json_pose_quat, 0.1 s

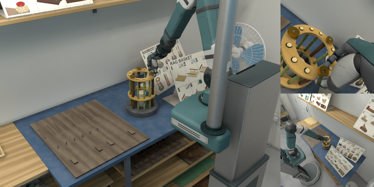R 522 -70 1098, 0 0 -100, 98 -19 0, 16, tips 17 25 125, 16 69 126, 7 45 69. Base. Camera -541 906 1764, 67 -56 -48, -65 -76 -2
{"arm": {"position": [0.522, -0.070, 1.098], "rotation": [0.001, -0.770, -0.638, -0.001], "gripper": 0.016, "thumb": [0.017, 0.025, 0.125], "index": [0.016, 0.069, 0.126], "middle": [0.007, 0.045, 0.069]}, "base": [0.000, 0.000, 0.000]}

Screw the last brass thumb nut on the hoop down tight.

{"arm": {"gripper": 0.011, "thumb": [0.001, 0.031, 0.125], "index": [0.031, 0.064, 0.126]}}
